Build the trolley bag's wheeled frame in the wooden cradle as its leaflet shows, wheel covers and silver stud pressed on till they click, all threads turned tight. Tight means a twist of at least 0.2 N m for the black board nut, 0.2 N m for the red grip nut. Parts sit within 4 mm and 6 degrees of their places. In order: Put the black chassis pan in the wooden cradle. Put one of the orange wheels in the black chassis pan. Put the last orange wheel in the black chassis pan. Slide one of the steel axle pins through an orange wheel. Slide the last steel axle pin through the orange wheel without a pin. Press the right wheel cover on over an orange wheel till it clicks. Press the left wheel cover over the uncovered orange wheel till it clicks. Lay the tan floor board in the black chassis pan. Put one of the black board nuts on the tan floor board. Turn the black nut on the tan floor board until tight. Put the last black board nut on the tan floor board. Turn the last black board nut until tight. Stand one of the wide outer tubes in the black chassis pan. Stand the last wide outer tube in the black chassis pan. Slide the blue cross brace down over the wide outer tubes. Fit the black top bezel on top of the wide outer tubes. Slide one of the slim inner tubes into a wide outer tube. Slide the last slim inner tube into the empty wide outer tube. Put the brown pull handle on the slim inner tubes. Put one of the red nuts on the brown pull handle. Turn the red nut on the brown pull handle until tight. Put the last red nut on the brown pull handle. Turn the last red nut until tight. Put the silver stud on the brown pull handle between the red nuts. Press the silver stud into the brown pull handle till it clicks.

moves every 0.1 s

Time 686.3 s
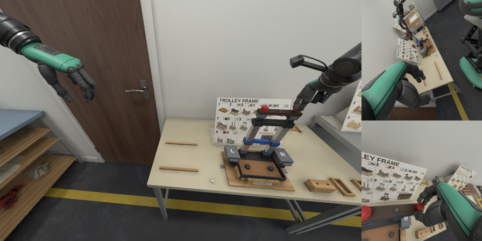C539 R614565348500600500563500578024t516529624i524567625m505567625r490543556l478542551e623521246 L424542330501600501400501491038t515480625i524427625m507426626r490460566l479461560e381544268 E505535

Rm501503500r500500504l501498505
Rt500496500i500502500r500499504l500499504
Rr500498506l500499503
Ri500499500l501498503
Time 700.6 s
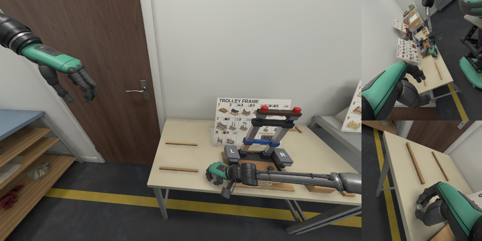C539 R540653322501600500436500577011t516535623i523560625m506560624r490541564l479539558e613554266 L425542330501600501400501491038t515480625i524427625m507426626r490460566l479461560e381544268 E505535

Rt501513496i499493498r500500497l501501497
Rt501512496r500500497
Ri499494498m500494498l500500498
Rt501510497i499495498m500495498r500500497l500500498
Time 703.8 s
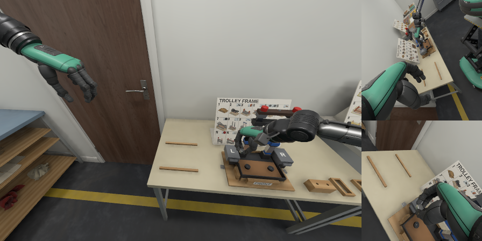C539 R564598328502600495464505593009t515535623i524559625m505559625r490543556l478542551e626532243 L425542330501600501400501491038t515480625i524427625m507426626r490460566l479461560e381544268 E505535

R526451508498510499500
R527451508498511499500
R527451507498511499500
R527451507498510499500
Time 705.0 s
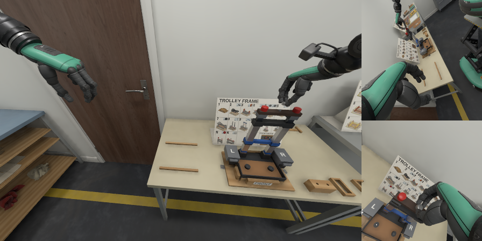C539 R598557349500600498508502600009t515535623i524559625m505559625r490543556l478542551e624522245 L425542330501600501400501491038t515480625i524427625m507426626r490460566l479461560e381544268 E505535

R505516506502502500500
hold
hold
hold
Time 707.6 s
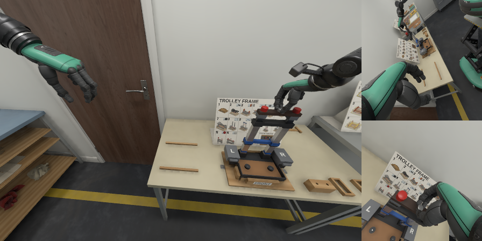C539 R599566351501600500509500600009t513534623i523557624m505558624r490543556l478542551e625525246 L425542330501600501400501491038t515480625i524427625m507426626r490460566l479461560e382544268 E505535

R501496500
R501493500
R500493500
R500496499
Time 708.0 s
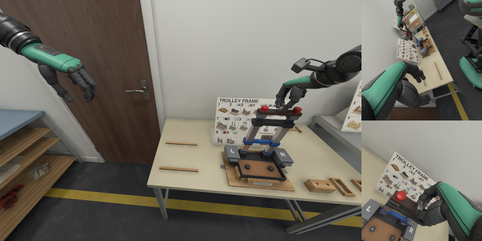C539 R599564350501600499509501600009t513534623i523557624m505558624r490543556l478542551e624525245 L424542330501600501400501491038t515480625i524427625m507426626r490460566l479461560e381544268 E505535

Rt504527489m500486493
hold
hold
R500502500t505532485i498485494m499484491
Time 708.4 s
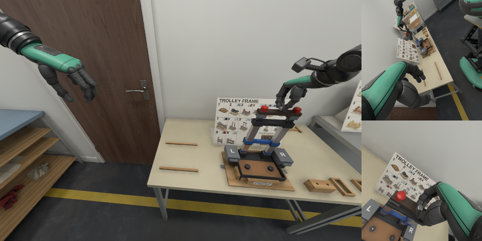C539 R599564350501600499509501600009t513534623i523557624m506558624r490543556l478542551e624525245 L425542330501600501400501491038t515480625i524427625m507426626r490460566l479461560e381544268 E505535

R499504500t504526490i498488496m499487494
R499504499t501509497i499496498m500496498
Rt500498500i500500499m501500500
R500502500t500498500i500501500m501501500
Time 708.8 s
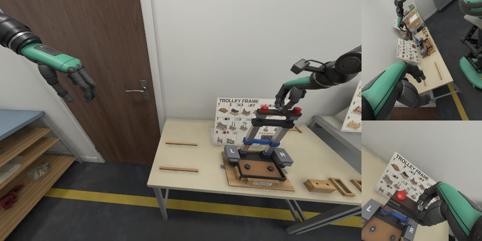C539 R599565350501600500509500600011t514533624i523559624m505559625r490543556l478542551e624525245 L425542330501600501400501491038t515480625i524427625m507426626r490460566l479461560e381544268 E505535

Rt500498500i500502500m501502500
Rt500499500i500502500m501503500
Rt500498500i500502500m501503500
Ri500502500m500502500
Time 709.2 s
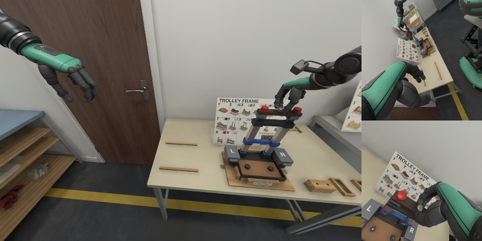C539 R599565350501600499509501600016t514531624i523561624m506562625r490543556l478542551e624525245 L424542330501600501400501491038t515480625i524427625m507426626r490460566l479461560e381544268 E505535

hold
R500495500
R500491500t501502501i501500501m500498501r500497510l501497508
R500492500t501504501i501499501m500496501
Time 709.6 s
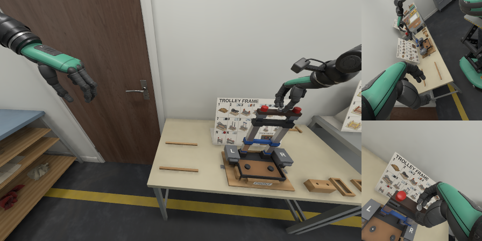C539 R599564350501600499509501600018t514530624i523563625m506563625r490542558l478540553e624525245 L424542330501600501400501491038t515480625i524427625m507426626r490460566l479461560e381544268 E505535

R499496499t501504500i501497500m500496500
Rt501506500i500495500m500494500l500500502
Rt501505500m500495500r500500501
Rt500504500i500496500m500495500
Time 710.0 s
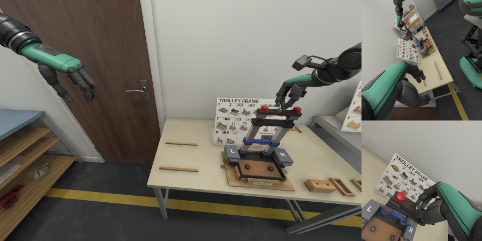C539 R598563350501600499509500600006t515536624i524558625m506556626r490540566l479539559e624525246 L424542330501600501400501491038t515480625i524427625m507426626r490460566l479461560e381544268 E505535

Rt500505500i500495500m500494500
Rt500505500i500495500
R500501500t500505500i500495500
R500504500t500505498i499497499m500497498
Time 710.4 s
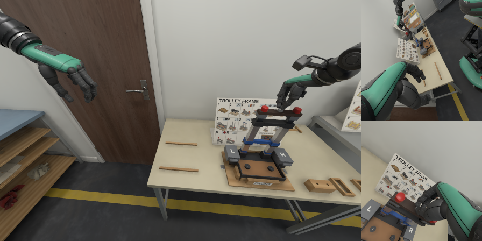C539 R598563350501600499509500600000t515541625i524553625m506551626r490540566l479539559e624525246 L424542330501600501400501491038t515480625i524427625m507426626r490460566l479461560e381544268 E505535

R500508500t502517493i498492497m500492495r500501498l500501498
R500512500t502522491i497490496m499491495r500500497l501500497
R501514500t502515494i499494497m499493497r500500497l501501497
R501514500t501508497i499497499m500496499r500500497l501500498
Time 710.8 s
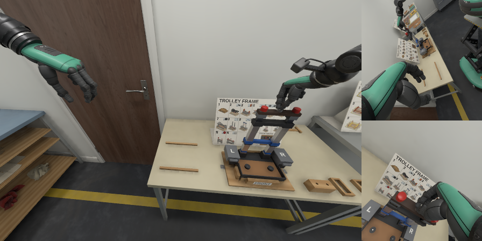C539 R598564351501600501509499600000t514543624i523551625m505548623r490540563l479539557e625525246 L425542330501600501400501491038t515480625i524427625m507426626r490460566l479461560e382544268 E505535

Rt501506498i500498499m501497500r500501498l500501499
hold
Rr500500501l500500501
hold
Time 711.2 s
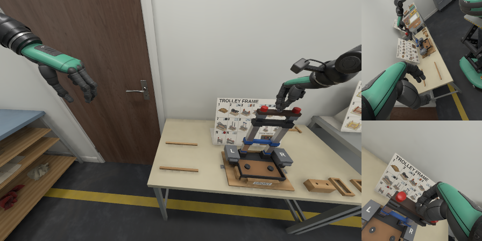C539 R599564351501600501509499600000t515542624i524551625m506547623r490541562l479540556e625525246 L425542330501600501400501491038t515480625i524427625m507426626r490460566l479461560e382544268 E505535

hold
R502508500
R502504500
R501499501e499495500
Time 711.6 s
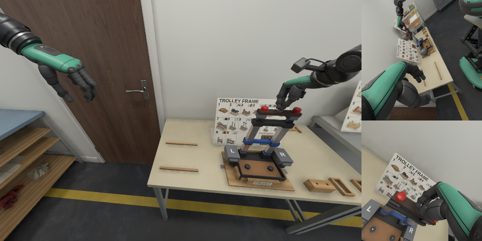C539 R599564350501600500509500600000t516542624i524551625m506547624r490541563l479540557e624525246 L425542330501600501400501491038t515480625i524427625m507426626r490460566l479461560e381544268 E505535

R501496501i499498499m499500500
R500496500t500502499i500502500m500504501r500500501l500500501
Rt499492500i500509501m500512501r500500502l500500502
Rt499485501i501513501m500514501r500500502
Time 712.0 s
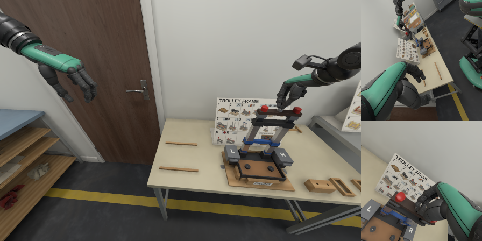C539 R598562350501600499509501600000t516542624i524555625m506553625r490541564l478540558e624524245 L424542330501600501400501491038t515480625i524427625m507426626r490460566l479461560e381544268 E505535

Rt499485500i500512500m500514500r500500502
Rt500491500l500500501
hold
hold
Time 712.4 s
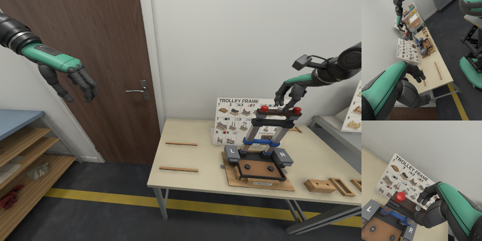C539 R598562350501600499509501600025t515527624i524566625m506567625r490541566l478540559e624524245 L425542330501600501400501491038t515480625i524427625m507426626r490460566l479461560e381544268 E505535

R500501500
R501506500
R502510500t500503500i500498500m500498500
R501508500t500509500i500492500m500492500
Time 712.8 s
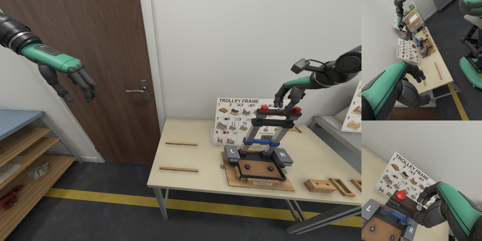C539 R599565350501600499509501600022t515528624i524565625m506566625r490541566l478540559e624525245 L425542330501600501400501491038t515480625i524427625m507426626r490460566l479461560e381544268 E505535

R500503500t500504500i499499500m500499500
Rt501516495i498493498m500493497r500500498l501500499
R500500499t500503500i500496500m500496500r500500501l501499500
Rt500498501i500501501m500501501r500500501
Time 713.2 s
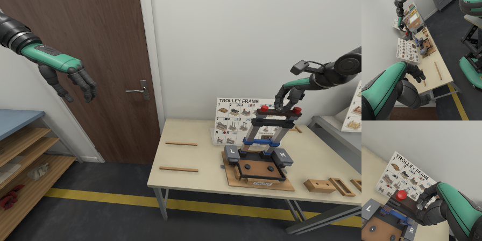C539 R599565350501600499509500600012t515534624i524561625m506561625r490540566l479539559e624525245 L424542330501600501400501491038t515480625i524427625m507426626r490460566l479461560e381544268 E505535

Rt501512496i499494498m499495498r500500499l500500499
Rt504529487i498488495m499489494r500500497l500500497
Rt505534483i498484493m499485492
Rt504532483i497483493m500485492r500500497l501501497
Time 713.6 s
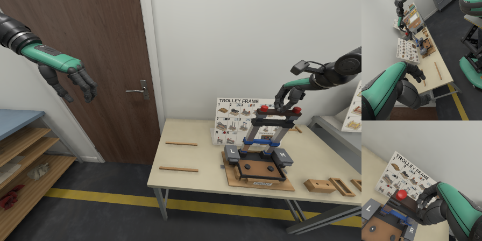C539 R599565350501600499509501600008t516538623i524561625m505561624r490540563l479539556e624525245 L424542330501600501400501491038t515480625i524427625m507426626r490460566l479461560e381544268 E505535

Rt504533483i496481492m500482492r500500497
Rt504532483l501501498
Rt504532483m498483491r500500497l500500498
Rt503531485i498483493m497484492l500500498
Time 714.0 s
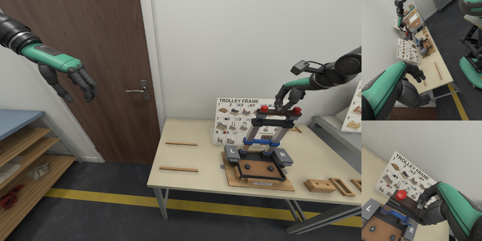C539 R599565350501600499509501600009t516537623i523561625m507561625r490540559l479540554e624525245 L424542330501600501400501491038t515480625i524427625m507426626r490460566l479461560e381544268 E505535

Rt503529486m497485492r500501497l500500498
Rt503527487i498484494m499486493l500501498
R500498500t503525488i497486494
R500496500i496486495m500487494r500501499l500501499
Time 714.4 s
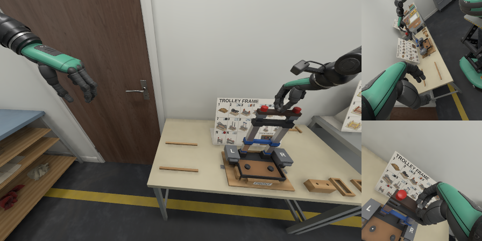C539 R599565350501600499509501600008t516538623i525560625m506561624r490541557l479541551e624525245 L424542330501600501400501491038t515480625i524427625m507426626r490460566l479461560e381544268 E505535

R500495500t502525489
Rr499501499
Rt502524489r499501499
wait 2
R500502500
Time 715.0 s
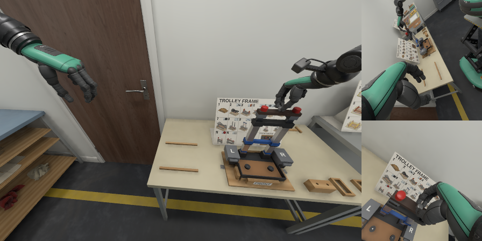C539 R599564350501600499509501600008t516538623i524561625m505560624r490542556l478541551e624525245 L424542330501600501400501491038t515480625i524427625m507426626r490460566l479461560e381544268 E505535

R500503500t501518493i498489496m500490496
R500503500t500506498i499496499m500497499
Rt500499500i500501500m500501500
Rt500499500
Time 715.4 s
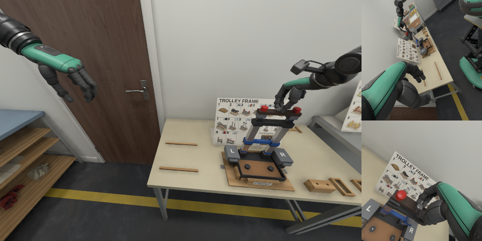C539 R599565350501600499509501600011t516536624i524562625m505561625r490542556l478541551e624525245 L425542330501600501400501491038t515480625i524427625m507426626r490460566l479461560e381544268 E505535

Rt500499500i500502500m500502500
Rt500499500i500502500m500502500
Rt500498500i500503500m500503500
hold
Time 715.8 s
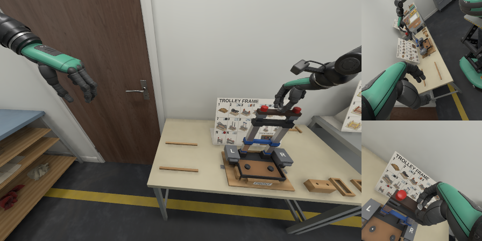C539 R599565350501600499509501600015t516534624i524564625m505564625r490542556l478541551e624525245 L424542330501600501400501491038t515480625i524427625m507426626r490460566l479461560e381544268 E505535

R500499500i500499500m500499500
R499495500t500498500i500499500r500499502l500499501
R498491499t499501501i500497500m501499501r500498510l501498509
R498492499t499502501i500495500m501496501
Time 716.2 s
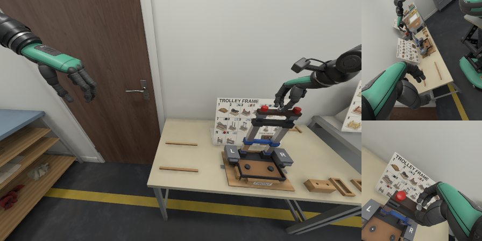C539 R599564350501600499509501600017t515532624i524564625m506563625r490541560l478540554e624524245 L424542330501600501400501491038t515480625i524427625m507426626r490460566l479461560e381544268 E505535

Rt500503500i500495500
Rt500505500i500494500m500494500
Rt500505500i500494500m500494500
Rt500504500i500494500m500494500
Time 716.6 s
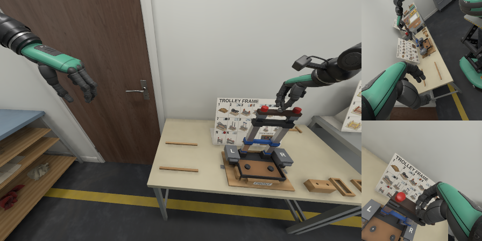C539 R598563350501600499509501600005t515537625i524557626m506557626r490541566l479539560e624524245 L425542330501600501400501491038t515480625i524427625m507426626r490460566l479461560e381544268 E505535

Rt500505500i500494500m500494500
Rt500505500m500495500
R500501500t501510497i498494498m500495497r500500499l500500499
R500504500t502523490i496488495m499488494r500500497l500500497
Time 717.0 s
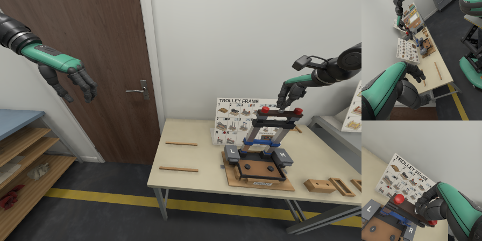C539 R598563350501600499509500600000t515542625i524551626m506551626r490541566l479539560e624524245 L425542330501600501400501491038t515480625i524427625m507426626r490460566l479461560e381544268 E505535

R500508500t504532483i495484492m498484490
R501511500t505536478i495480490m497482489r500500497l501500497
R501515500t504532481i495483491m497484490r500500497
R501514500t505533480i493483491m498484490l501501498
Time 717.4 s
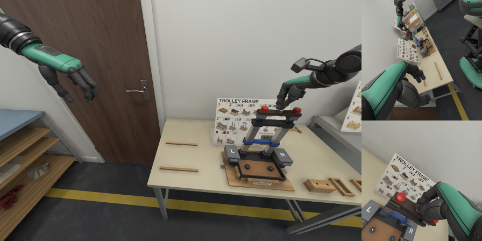C539 R599564351501600501509499600000t515547622i524550625m506549624r490540562l479539556e625525246 L425542330501600501400501491038t515480625i524427625m507426626r490460566l479461560e382544268 E505535

Ri494481490r500500497l500500498
Ri494482491l500500498
Rt505529482i494484492m499485491r500501497l500500498
Rt505529483l500501498
Rt505529482r500501498
Rt505531481i494483491m499484490r500501498l500501499
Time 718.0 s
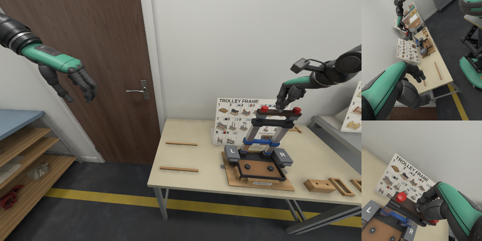C539 R598564351501600501509499600000t515549622i524549625m505549623r490541557l478541552e625525246 L425542330501600501400501491038t515480625i524427625m507426626r490460566l479461560e382544268 E505535

R502510500l500501499
R502506500r500501499
R502502500t505529482m499485491r500501499
R502497500t505528483i494484492
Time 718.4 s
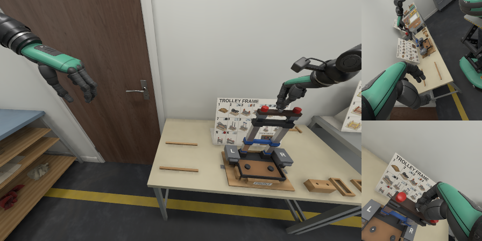C539 R598563350501600500509500600000t515549622i524549625m506549624r490543556l478542551e624525246 L425542330501600501400501491038t515480625i524427625m507426626r490460566l479461560e381544268 E505535

R501496500t504524486i495486493m499488493r500500501
R500496500t502507496i498498498m500500498r500500503l501499503
Rt500485502i499512501m501513501r500497505l501497504
Rt499478503i498512500m500515501r500499505l500499504
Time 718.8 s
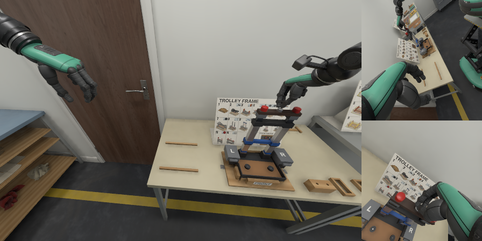C539 R598562350500600499509501600000t516543622i524555625m506556624r490541560l479539555e624524246 L425542330501600501400501491038t515480625i524427625m507426626r490460566l479461560e381544268 E505535

Ri500514501m500514502r500499503l500499503
Ri500509500m500508501r500500502
Rr500500502l500500502
Rr500500502
